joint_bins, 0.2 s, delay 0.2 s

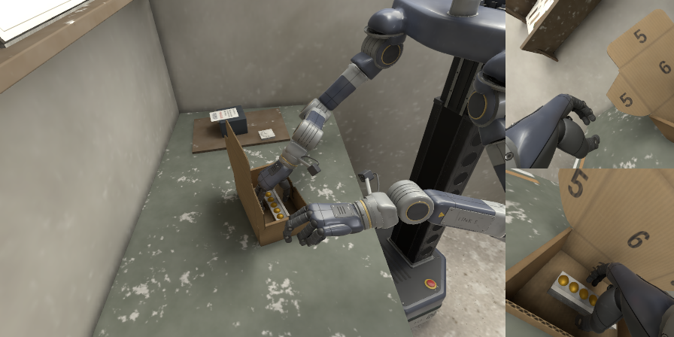R joints 5 49 -57 80 10 -84 52, 573 2 883, 2 0 -100, 100 -2 2, 63, tips 15 8 124, 24 85 125, 7 86 126, -10 41 64, -22 40 57. L joints 69 53 -76 102 41 -33 13, 613 251 1026, 62 -16 -77, -75 19 -64, 25, tips 15 -27 124, 23 -67 125, 7 -67 125, -10 -40 66, -21 -39 59. Torso joints 573. Base. Camera 800 626 1575, -21 -74 -64, -94 34 -9

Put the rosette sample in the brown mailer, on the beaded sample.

125 144 137 135 138 107 123 165 128 128 128 128 128 128 128 128 128 128 128 128 128 128 129 128 128 128 128 128 128 128 67 128 128 128 128 128 128 128 128 128 128 128 128 128 128 128 128 128 128 128
